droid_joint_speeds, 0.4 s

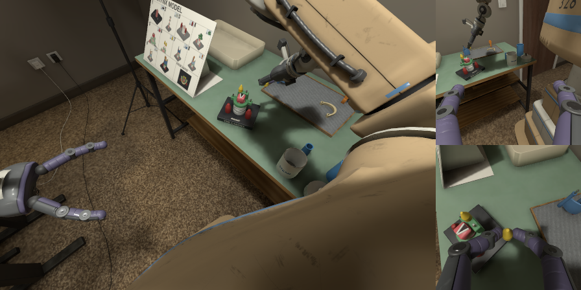R joints 108 -6 114 118 71 -34 -101, 438 -469 152, 61 -10 -78, -18 -98 -1, 11, tips 0 -15 145, 0 12 146. L joints 43 40 -30 105 -76 32 130, 315 90 241, -24 -93 -28, -96 26 -4, 126, tips 0 75 146, 0 -74 147. Torso joints 511. Base. Camera 80 -36 566, 45 -29 -84, -53 -85 0

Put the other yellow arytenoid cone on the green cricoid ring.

[0.07, 0.16, 0.48, -0.08, 0.02, -0.17, -0.73, 1.00, 0.000, 0.000, 0.000, 0.000, 0.000, 0.000, 0.00, 0.00, 0.00, -0.01, 0.00, 0.00, -0.01, 0.00, 0.000, 0.000, 0.000, 0.000, 0.000, 0.000, 0.003, 0.000, 0.000, 0.000]
